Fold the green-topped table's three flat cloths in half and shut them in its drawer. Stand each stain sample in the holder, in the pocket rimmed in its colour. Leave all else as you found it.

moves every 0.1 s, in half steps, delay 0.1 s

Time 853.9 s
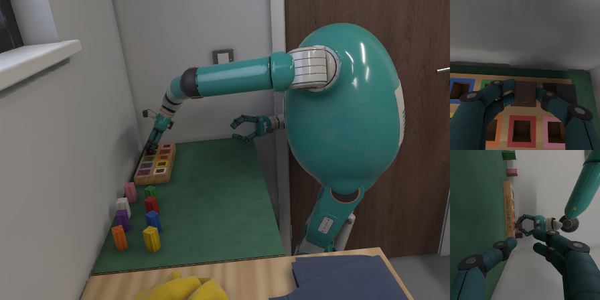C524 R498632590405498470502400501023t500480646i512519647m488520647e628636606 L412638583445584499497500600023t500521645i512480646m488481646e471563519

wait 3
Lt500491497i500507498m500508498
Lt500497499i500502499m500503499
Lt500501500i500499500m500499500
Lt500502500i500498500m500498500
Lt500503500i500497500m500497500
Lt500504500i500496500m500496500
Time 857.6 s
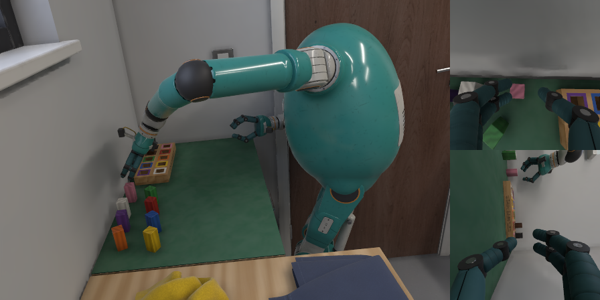C524 R498631590405498470502400501023t500480646i512519647m488520647e628636606 L410629510446584500500500600037t500528645i512473647m488473647e478547455

L498550494
L499542498
L501528502
L500518500
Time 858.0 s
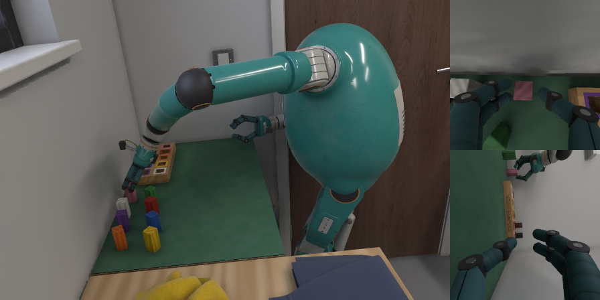C524 R498632590405498470502400501023t500480646i512519647m488520647e628636606 L410638509446584500500500600037t500528645i512473647m488473647e478551455

L500508500
hold
hold
L499500498t500496500i500504500m500504500
L497500497498498501500i500505500m500505500
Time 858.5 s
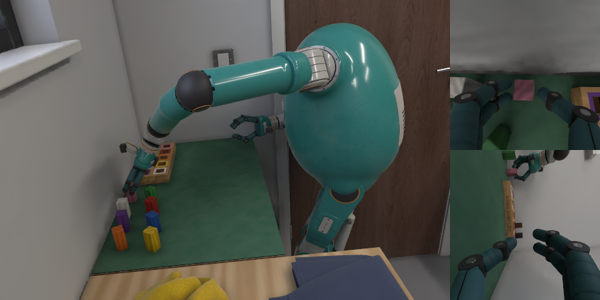C524 R498631590405498470502400501023t500480646i512519647m488520647e628636606 L410641508446584500500500600037t500528645i512473647m488473647e478553455

Lt500495500i500505500m500505500
Lt500496500i500505500m500505500
Lt500496500i500505500m500505500
Lt500498500i500505500m500505500
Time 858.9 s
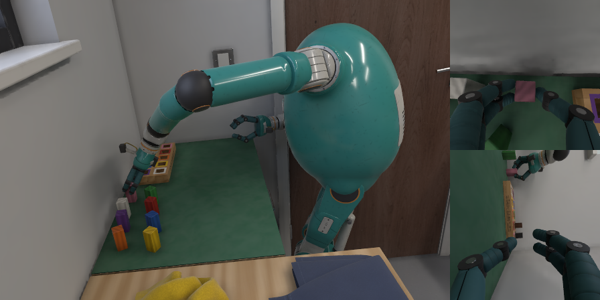C524 R498631590405498470502400501023t500480646i512519647m488520647e628636606 L410641508446584499499501600026t500522645i512479647m488479647e477553455

Lt500498499i500502499m500502499
Lt500492497i500504498m500505498
Lt500487495i500508497m500508497
Lt500487495i500509497m500509497
Lm500510497
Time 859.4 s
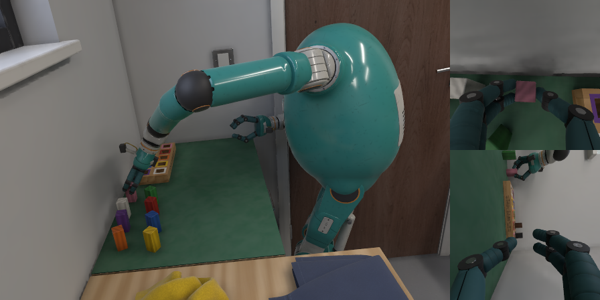C524 R498631590405498470502400501023t500480646i512519647m488520647e628636606 L410641508446584499499501600024t500521645i512480646m488480647e477553455

Lt500488496
L500498500
L500492500e500488500
L500482500
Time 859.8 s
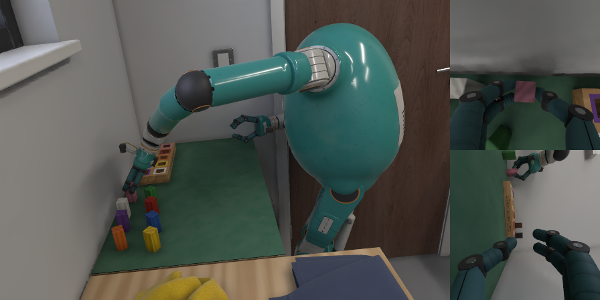C524 R498631590405498470502400501023t500480646i512519647m488520647e628636606 L410640508446584499499501600023t500521645i512480646m488480647e477553455

L500470500
L500458500
L500446500
L502440506
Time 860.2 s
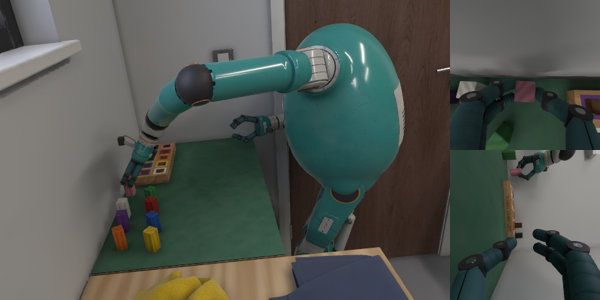C524 R498631590405498470502400501023t500480646i512519647m488520647e628636606 L409634508445584499499501600023t500520645i512480646m488480647e478549454

L505448526
L510464550
L514482574
L515492587500498500500e470502558
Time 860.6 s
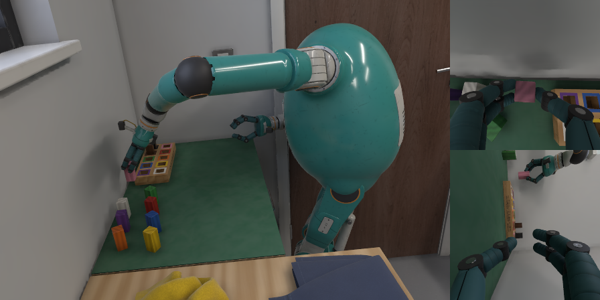C524 R498631590405498470502400501023t500480646i512519647m488520647e628636606 L411623515446584499499501600023t500520645i512480646m488480647e478545455

L517498593e470504567
L517498593500498500500e473506570
L517500593e477510573
L517502593500498500500e477512575
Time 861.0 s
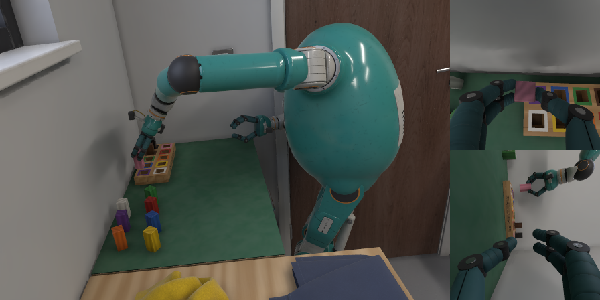C524 R498631590405498470502400501023t500480646i512519647m488520647e628636606 L415623535446584499498500600023t500520645i512480646m488480647e472546469

L517500593e481510578
L519500592
L517496593
L519500592500498500500
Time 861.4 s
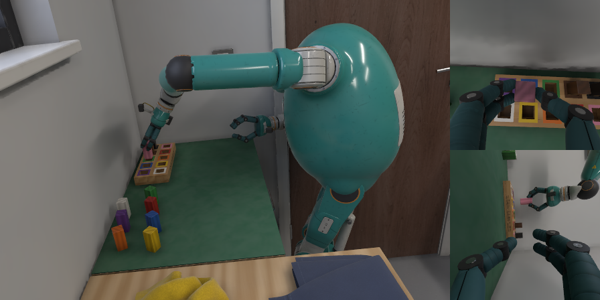C524 R498631590405498470502400501023t500480646i512519647m488520647e628636606 L418623555446584498497501600023t500520645i512480646m488480647e468548485

L519500592
L517498591
L517498593503500501500
L519498592503498501500
